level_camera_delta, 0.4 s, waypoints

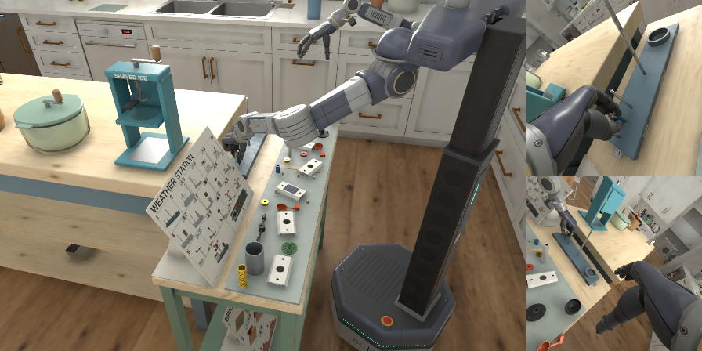R 197 587 1578, -17 99 -3, -97 -17 -19, 96, tips 15 -12 123, 21 106 124, 4 106 125, -13 107 122, -28 104 102. L -114 838 1227, -1 100 4, 58 4 -82, 6, tips 15 -36 124, 23 -57 125, 6 -57 125, -10 -43 56, -22 -42 51. Base. Camera 1705, -1 61 80, 100 2 0

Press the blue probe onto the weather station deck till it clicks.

R500500500 L500505500500500500494t502484494i498510496m500505498r500500500l500500500 B500500500
